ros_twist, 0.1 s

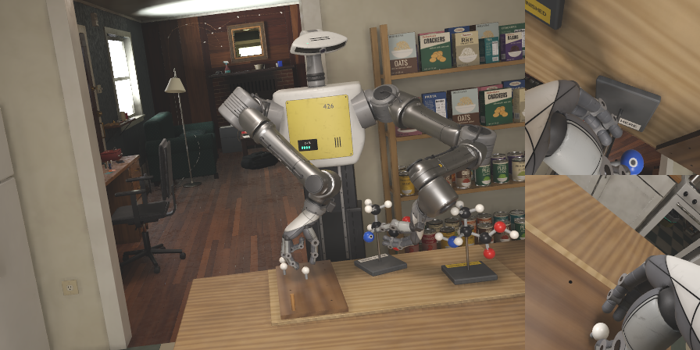R 583 -45 73, -2 10 -99, 17 -98 -11, 30, tips 15 27 134, 26 74 135, 7 74 135, -11 43 71. L 549 184 125, -42 -89 -19, 48 -39 78, 32, tips 15 -26 134, 25 -75 135, 7 -75 135, -11 -44 71. Base. Camera 2174 164 648, -97 -18 -19, -16 98 -12

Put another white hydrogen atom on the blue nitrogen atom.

right_twist: {linear: {x: -0.003, y: 0.006, z: -0.046}, angular: {x: 0.00, y: 0.00, z: 0.00}}
right_gripper: {position: 0.024}
right_thumb: {thumb_x: 0.000, thumb_y: 0.000, thumb_z: 0.000}
right_index: {index_x: 0.000, index_y: -0.024, index_z: 0.000}
right_middle: {middle_x: 0.000, middle_y: -0.020, middle_z: 0.000}
right_ring: {ring_x: 0.000, ring_y: 0.000, ring_z: 0.000}
left_twist: {linear: {x: 0.000, y: 0.000, z: 0.000}, angular: {x: 0.00, y: 0.00, z: 0.00}}
left_gripper: {position: 0.031}
left_thumb: {thumb_x: -0.005, thumb_y: -0.012, thumb_z: -0.005}
left_index: {index_x: 0.000, index_y: 0.000, index_z: 0.000}
left_middle: {middle_x: 0.000, middle_y: 0.000, middle_z: 0.000}
left_ring: {ring_x: 0.000, ring_y: 0.000, ring_z: 0.000}
cmd_vel: {linear: {x: 0.000, y: 0.000}, angular: {z: 0.00}}
